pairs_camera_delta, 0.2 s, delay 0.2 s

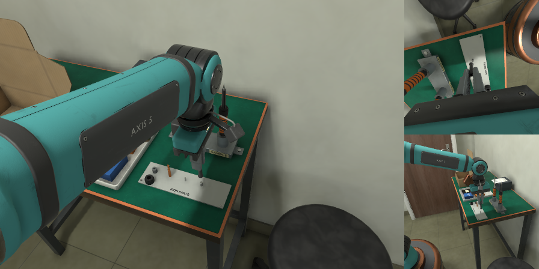R -8 58 647, 4 70 72, -36 68 -64, 8. Camera 582, -3 -70 -71

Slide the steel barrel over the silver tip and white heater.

position x=-18 y=-108 z=-26 rotation rx=+5.2 ry=+1.1 rz=-1.3 grip=-8
